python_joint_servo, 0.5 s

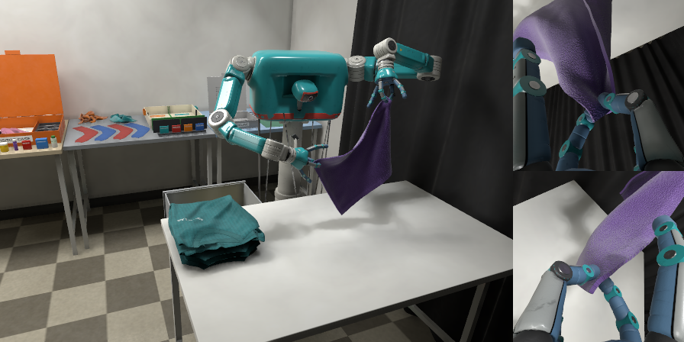R joints 45 27 -47 70 118 -65 9, 456 -12 1078, -23 90 -37, 97 23 -3, 0, tips 0 -7 120, 75 0 122, 0 5 119, -75 0 122. L joints 68 74 -38 134 80 -93 9, 416 256 1315, 51 -7 -86, -36 88 -29, 0, tips 0 8 120, 83 0 119, 0 -3 118, -75 0 122. Torso joints 656. Base. Camera 1773 -472 1615, -91 15 -39, 15 99 3
right.servo_j([0.787, 0.464, -0.824, 1.224, 2.053, -1.139, 0.157])
right.gripper.move(0.000)
right.move_thumb(0.000, -0.007, 0.120)
right.move_index(0.075, 0.000, 0.122)
right.move_middle(0.000, 0.005, 0.119)
right.move_ring(-0.075, 0.000, 0.122)
left.servo_j([1.179, 1.295, -0.663, 2.335, 1.402, -1.618, 0.158])
left.gripper.move(0.000)
left.move_thumb(0.000, 0.008, 0.120)
left.move_index(0.083, 0.000, 0.119)
left.move_middle(0.000, -0.003, 0.118)
left.move_ring(-0.075, 0.000, 0.122)
torso.move(0.656)
base.move(0.000, 0.000, 0.000)

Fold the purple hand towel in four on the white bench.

right.move_thumb(0.000, 0.008, 0.109)
right.move_middle(0.000, -0.018, 0.101)
left.servo_j([1.182, 1.294, -0.663, 2.337, 1.404, -1.620, 0.161])
left.move_thumb(0.000, -0.008, 0.108)
left.move_index(0.085, 0.000, 0.117)
left.move_middle(0.000, 0.019, 0.100)
